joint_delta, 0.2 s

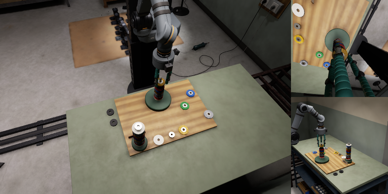R joints 41 -41 18 116 -14 53 14, 493 -103 212, 0 0 -100, -47 -88 0, 56. Torso joints 807. Base. Camera 1012 -372 914, -53 19 -83, 33 94 0

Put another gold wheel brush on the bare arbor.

R503497519517514455513494
